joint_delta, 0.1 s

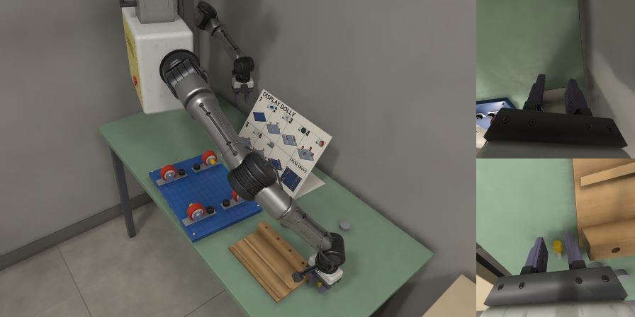R joints 31 74 -74 53 106 -49 136, 317 -735 33, -1 0 -100, -25 97 1, 32. L joints 80 46 -113 115 70 -66 -26, 420 210 149, 0 0 -100, 98 -17 0, 36. Torso joints 483. Base. Camera -208 -1216 1052, 31 71 -63, 93 -36 6

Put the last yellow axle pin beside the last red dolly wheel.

R492479503472506507487500
